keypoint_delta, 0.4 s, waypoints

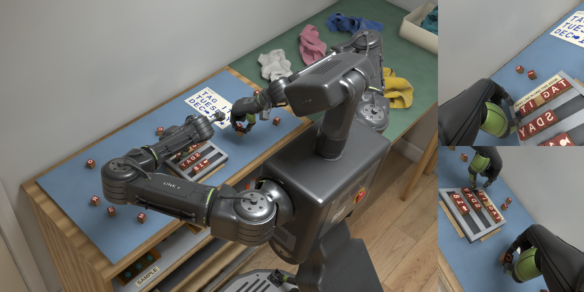R 137 1115 1129, -1 100 1, -93 -1 36, 7, tips 15 30 124, 16 60 125, 7 45 63, -10 43 56, -22 42 51. L -66 1128 1025, -3 100 1, 71 3 -70, 15, tips 16 -26 124, 16 -68 126, 6 -44 68, -10 -41 59, -22 -41 53. Base. Camera 1203, 4 73 68, 100 -6 0

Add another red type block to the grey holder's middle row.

R437500435491500499509500503t502514496i502487496m500499500r500499500l501499501 L410498398478496471480497485t500501500i499500500m500500505r500501506l500501505 B500500500
